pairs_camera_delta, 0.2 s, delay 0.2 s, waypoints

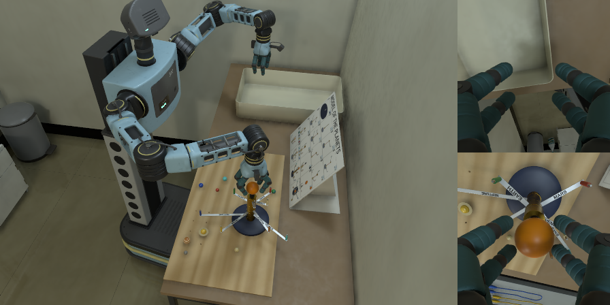R 80 116 1253, 1 70 71, 98 -13 12, 41, tips 19 -28 131, 19 28 131, -19 28 131, -19 -28 131. L 142 -373 1638, 0 70 71, -34 67 -66, 43, tips 19 30 131, 19 -29 131, -19 -29 131, -19 29 131. Base. Camera 1175, 0 -70 -71

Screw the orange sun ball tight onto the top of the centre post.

R: position x=+0 y=+0 z=+0 rotation rx=+0.0 ry=-22.3 rz=-22.5 grip=+1 thumb thumb_x=+0 thumb_y=+0 thumb_z=+0 index index_x=+0 index_y=+0 index_z=+0 middle middle_x=+0 middle_y=+0 middle_z=+0 ring ring_x=+0 ring_y=+0 ring_z=+0 | L: position x=+0 y=+0 z=+0 grip=+1 thumb thumb_x=+0 thumb_y=+0 thumb_z=+0 index index_x=+0 index_y=+0 index_z=+1 middle middle_x=+0 middle_y=+0 middle_z=+1 ring ring_x=+0 ring_y=+0 ring_z=+1 | base forward=+0 left=+0 turn_left=+0.0
